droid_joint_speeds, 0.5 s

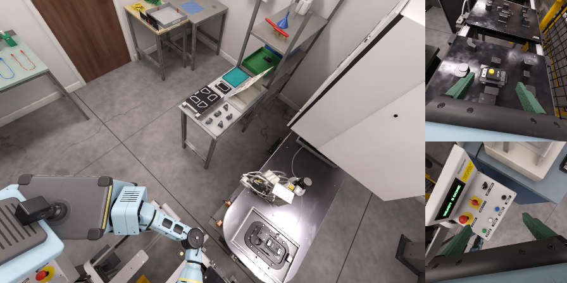R joints 53 108 -21 139 -75 82 41, 279 -394 314, 28 0 -96, -1 -100 0, 110. L joints 48 63 -27 88 29 -76 -123, 542 622 186, 50 52 -69, 72 -69 0, 90. Torso joints 507. Base. Camera 103 500 1337, -45 13 -88, 1 99 14

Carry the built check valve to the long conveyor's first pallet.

done
